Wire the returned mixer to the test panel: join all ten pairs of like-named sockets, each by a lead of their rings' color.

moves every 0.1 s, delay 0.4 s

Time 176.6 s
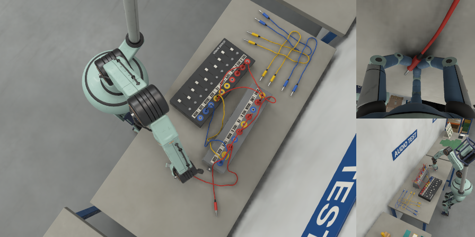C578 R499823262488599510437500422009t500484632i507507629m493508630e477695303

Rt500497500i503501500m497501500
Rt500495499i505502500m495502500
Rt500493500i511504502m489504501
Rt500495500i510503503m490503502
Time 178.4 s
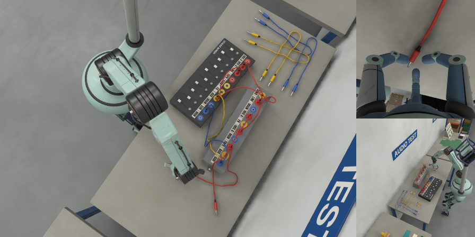C578 R499817261485598512437500422030t500477633i520512633m481512632e476693305

hold
hold
R495504502500497504500
R490507504500494508500
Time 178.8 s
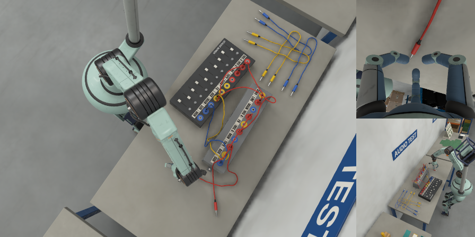C578 R500810261484598513437500422030t500477633i520512633m481512632e475690307

R490508504500494508500
R492507503500495507500
R496503502500497504500
R499501501
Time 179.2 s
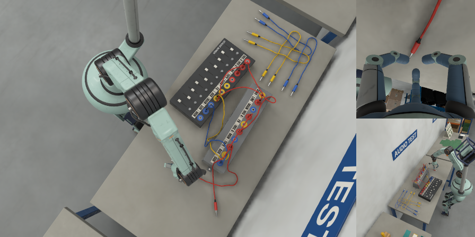C578 R498811261480597513439498420030t500477633i520512633m481512632e476691307

hold
hold
hold
hold
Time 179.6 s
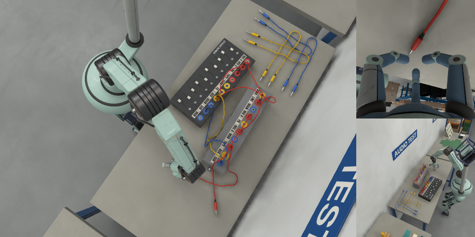C578 R495813262471595511445493417030t500477633i520512633m481512632e478693307

hold
R500500501
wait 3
R504506497
R509513494499500499500
R509518495499500498500
R506520497499499498500
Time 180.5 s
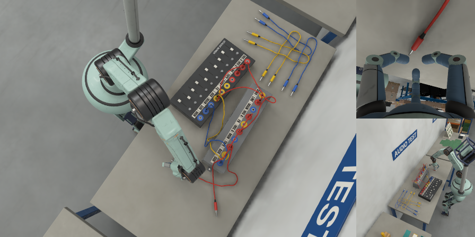C578 R495813263471595511445493417030t500477633i520512633m481512632e478693307

R502518498
R501513499
R500507500
Ri501500501
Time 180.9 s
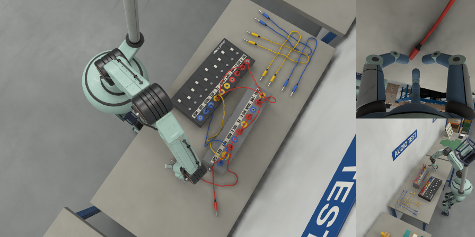C578 R498819261472596510445493417030t500477633i520512633m481512632e480696305

Ri502500502
Ri503500502
Rt500505500i498497502m503497501
hold
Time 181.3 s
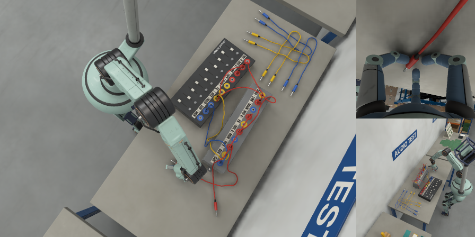C578 R499823260473596509445493416029t500477633i518512631m481512632e482699303

R499503501t500505500i497497501m504497500
Rt500504500i497498501m505497500
R499503501t500499500i497498502m505497500
R499503500i502500502m505497500
R499504500t500502498i499498499m504497497
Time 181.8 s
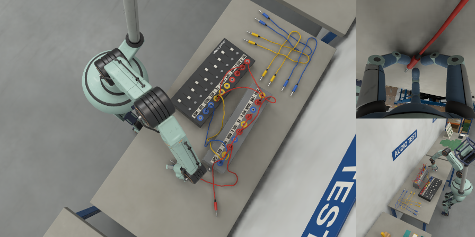C578 R499824260473596509445493417023t500481633i516510632m482510633e482699303

Rt500510495i492494495m510494492
Rt500515491i486491489m515490485
Rt500516491i485489487m516489485
Rt500516491i487488489m511487488
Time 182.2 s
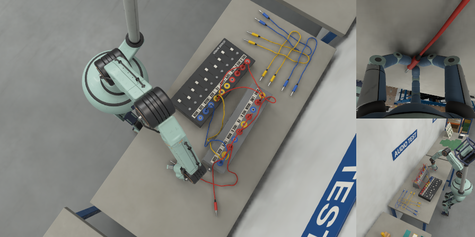C578 R499824260473596509445493416017t500481633i512508631m487508634e482700302

Ri489488490m509487490
Rt500514492i489488489
hold
Ri489487488m509486489
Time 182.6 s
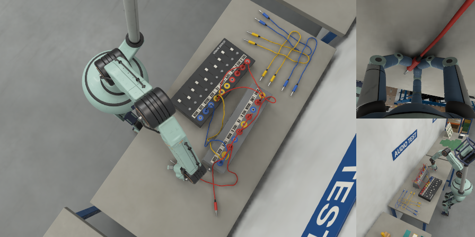C578 R499824260473596509446493416009t500484630i507508629m495508629e482700302

hold
R499499501
R501486501500500500500
R503468502501500498500i491487489m506486491
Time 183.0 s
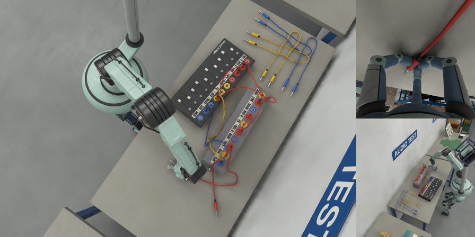C578 R499824260473596509446493416008t500484631i507508629m495508630e482700302

R505452506502499495500t500511495i494489493m501488495
R508444512503498491500t500511494i494489492m502487494
R512442520505496487500t500514491i492487490m504486492
R514445526506495485500t500517489i490487488m506485490
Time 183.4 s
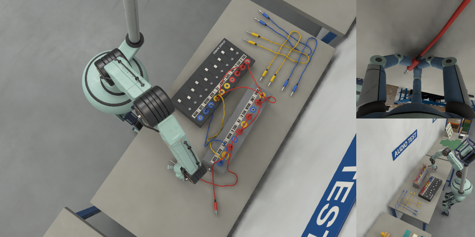C578 R499820261474596509446493416008t500484631i507508630m495508630e481698303

R516448531507493482500t500516489i489486487m507485489
R518454536508492479500t500515490
R522459540508490476500i490486487m506485489
R524463543507489474500
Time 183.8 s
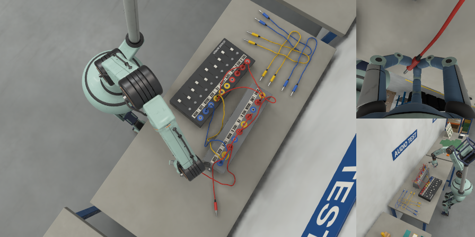C578 R504796267489598514449506414008t500484631i507507630m494507631e473684314

R527470547508489472500
R529477548508489471500m505485490
R532482548508489470500
R534486549508490469500
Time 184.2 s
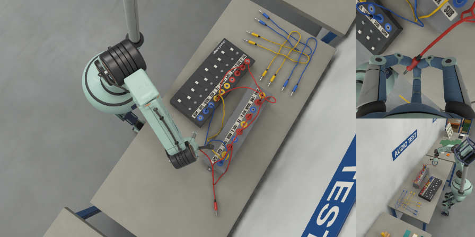C578 R513777284518595524467529410008t500484631i507507630m494507631e462672328

R536491548506492469500
R537494549504494468500t500516490i491485487m504485491
R537496549502496469500
R538499549500497471500
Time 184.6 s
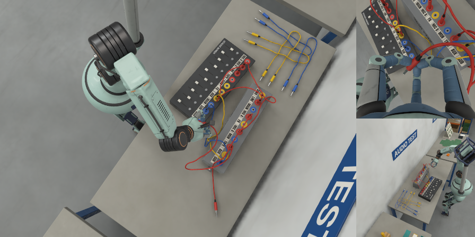C578 R527766306550577540498547412008t500484631i507507630m494507631e455667338

R538504550497499474500
R537509550493502476500m503484492
R534517550490503480500
R532526550487503485500
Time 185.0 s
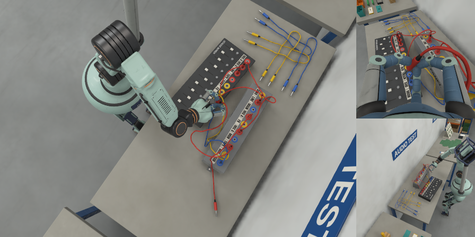C578 R543763328575546548527545415008t500484631i507507630m494507631e457667339

R527536546486503490500
R521544541486503493500
R514547532488502496500i492484487m502484492
R508548523490501498500
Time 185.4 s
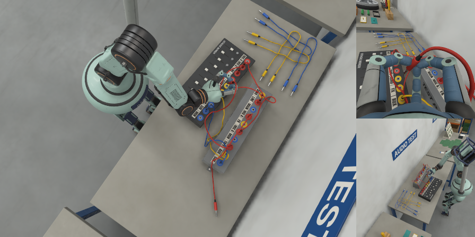C578 R559767349587525543538524410008t500484631i507507630m494507631e469672338

R503540513494501499500t500516492i488490489m513489487
R500530506497501500500t500513494i491492493m509491491
R499516502i491492492
Rt500513493i490491491m509490490
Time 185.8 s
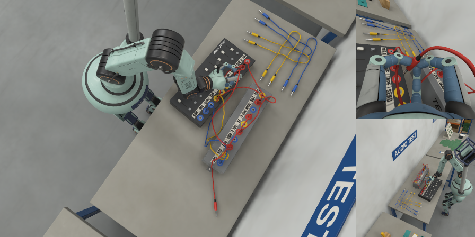C578 R567785365591523535536503407008t500483631i507507630m494507631e490683342

Rm510490490
hold
R501501501
R501502502497500500500
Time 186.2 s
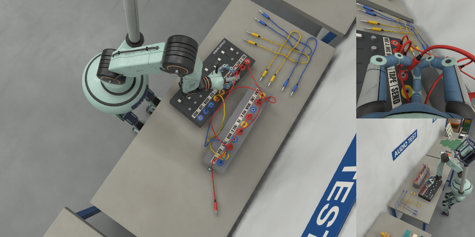C578 R568795367591524534535498406008t500484632i507508630m494508631e501693343

R502502503493500500500
R502503503493500500500
R501505502
R500506500
R500505499
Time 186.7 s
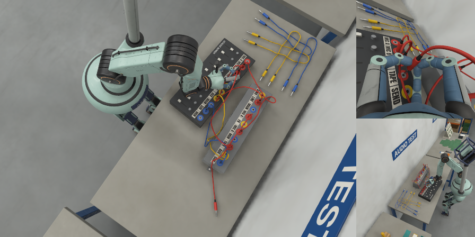C578 R568796368591525533535495406008t500484632i507508630m495508631e502694344

R500505499
R499506500
R499506500
R500505499
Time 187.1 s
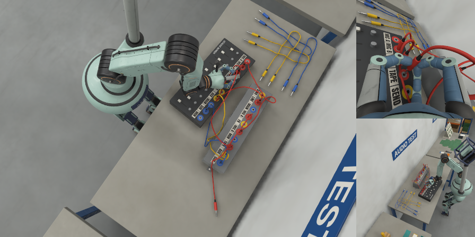C578 R568798368591527532535491407008t500484632i507508630m495508631e503694345

R500504499
R500502500
hold
Rt500514492i488489489m511488488
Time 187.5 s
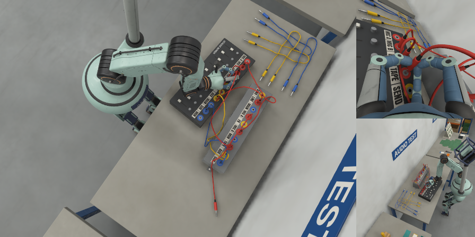C578 R568800368591527532535491407008t500485632i507508630m495508631e504696345

Rt500516490i487488487m513487485
Rt500517489i485487485m515486483
hold
R500501500498500505500t500521485i481484479m519484477
R500501500496500511500i480484478m520483476
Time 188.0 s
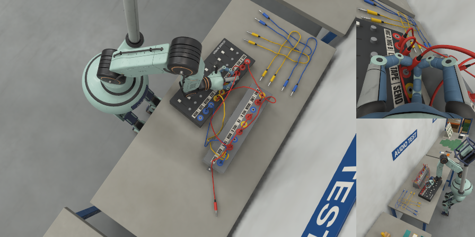C578 R568801368591527532535491407008t500485632i507509631m495508631e505697344

R500501500495500515500t500521484i479483477
R499502499495500517500m520483475
R499504498495500515500
R498507498496500511500
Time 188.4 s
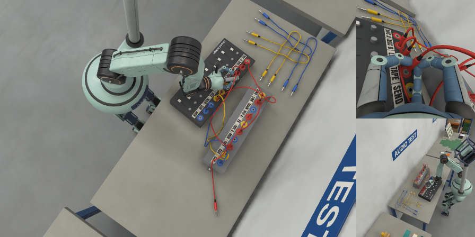C578 R568801368590530531535491407008t500485632i507509630m495508631e504696345

R498507498498500507500
Rt500522483i478483476
R499503499499500501500
Rt500523483m520482475
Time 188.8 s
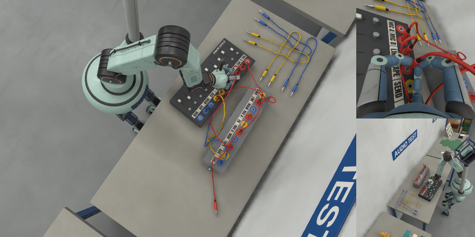C578 R568802368581551529537492408008t500485632i507509631m496509631e495686348

hold
hold
R499501500497495506500i478484476m520483475
R499500501495490511500t500517487i484487483m514486482
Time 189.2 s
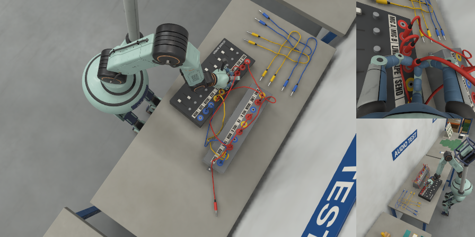C578 R567804367578556528538493408008t500485632i507509631m496509631e494685348

R498500502494488513500t500506495i496495495m501493494
R498500502494488513500t500498499i506500500m490499500
R498498502494489511500t500496500i508501501m488500501
R498496502494491509500t500496501i510499502m488499501
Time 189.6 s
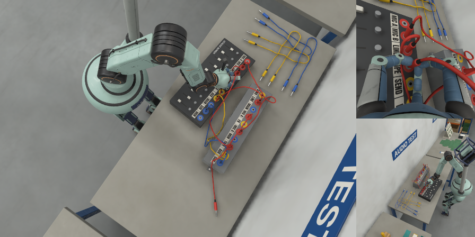C578 R567804367574561530543493410008t500486633i507509631m496509632e493684348

R499493502495492508500i507499502m492499501
R500492502495493507500t500500501i505497501m497499501
R500493501496493506500t500501500i503497500m501499500
R500493500496493506500
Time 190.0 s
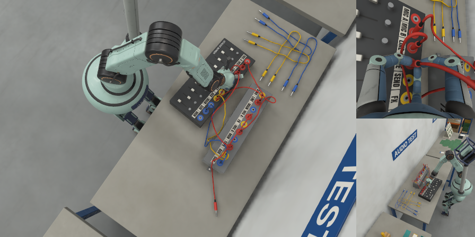C578 R566804368557574535558494418018t500483632i512511632m487511632e489681348

R500494500495494506500i501499500
R500495501495494506500i499500500
R500497501496494505500
R500498500497495504500
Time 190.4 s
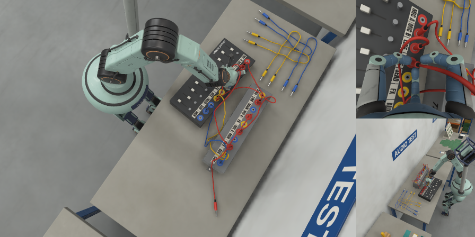C578 R566801368545582535567495426022t500482633i518508633m483509633e486679349

R500499499498497503500i499500500
Ri499500500
Ri498501500
hold
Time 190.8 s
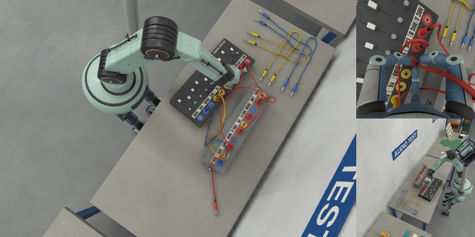C578 R566799368536587533573495432021t500482633i518508633m484509633e486679350

hold
hold
R502500500t500505500i495497500m504498500
R503500499
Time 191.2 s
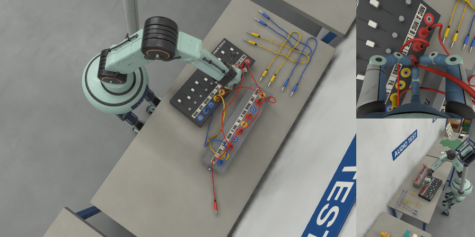C578 R566799368534588532574496433020t500482633i516509633m484509633e486679350

R502500499t500505500i495497500m504498500
Rt500504500i495497500m500501500
Rt500499500i495497500
Rt500504497i494496496m507496496
R501500500t500511492i486492488m516491489
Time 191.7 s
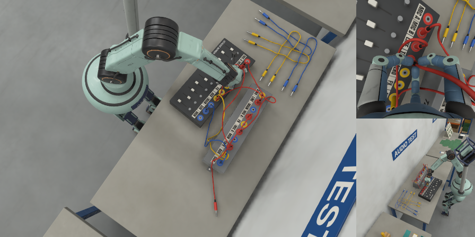C578 R567799367534588532574496433012t500487633i511507633m487507633e487679350

Rt500517487i481489480m521487482
Ri482489481
R500501500t500519485i480488478m523486479
R501504500t500520484i479487476m526485476
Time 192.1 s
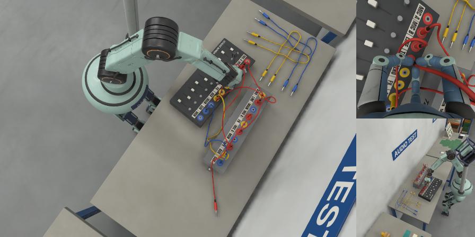C578 R567799367534588532574496433010t500487633i508505633m487508633e487679350

R501509500t500522482i477486473m527484473
R501513500m526484475
R502515501m525485477
R503514501
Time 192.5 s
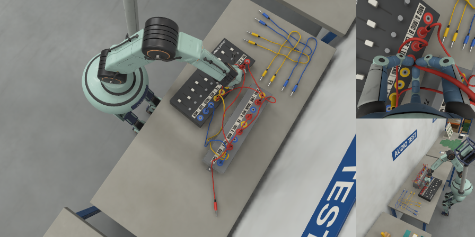C578 R566799367533589532574496433009t500487633i507505632m487508632e487679350

R502513501
R502512501
hold
hold
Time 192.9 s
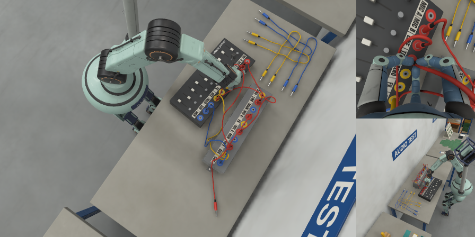C578 R566802367533589532574497433008t500487633i507506632m489507630e489681349

R500506502t500520484i479486477m522486481
R498502501t500509492i491493489m511493492
R498501501t500495498i507502499m497501501
R498499501t500490500i512506501m491504503
R496490499t500488501i513506501m488505504
